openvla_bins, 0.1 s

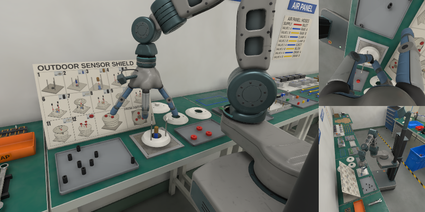R -49 23 637, -5 92 40, -8 -40 91, 6, tips 0 -12 156, 106 0 152, 0 13 157, -103 0 153. Base. Camera 411, 5 -92 -40

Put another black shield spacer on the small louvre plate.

143 124 132 128 123 126 0 128 128 128 127 128 129 128 128 128 128 128 128 128 128 128
